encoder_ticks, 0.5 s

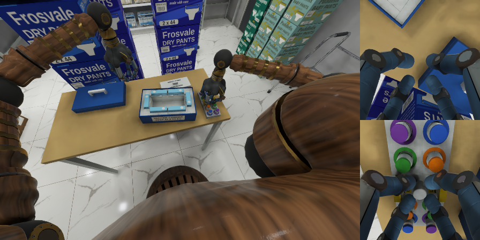R joints 80 81 -97 128 79 -90 12, 506 -392 55, 0 0 -100, 81 59 0, 26, tips 0 -23 179, 23 0 178, 0 23 179, -23 0 179. L joints 24 88 -81 85 88 -98 39, 750 53 189, 0 0 -100, -93 36 0, 32, tips 0 26 179, 26 0 178, 0 -26 179, -26 0 179. Torso joints 244. Base. Camera 99 -26 671, 47 -18 -87, -36 -93 0
2963,2970,948,3502,2943,1022,2184,26,0,-23,179,23,0,178,0,23,179,-23,0,179,2326,3055,1123,3011,3045,931,2490,32,0,26,179,26,0,178,0,-26,179,-26,0,179,244,0,0,2048

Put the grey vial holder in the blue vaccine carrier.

2963,2970,948,3502,2943,1022,2184,11,0,-14,177,14,0,177,0,13,177,-14,0,177,2326,3055,1123,3011,3045,931,2490,33,0,27,179,25,0,179,0,-26,179,-26,0,179,244,0,0,2048
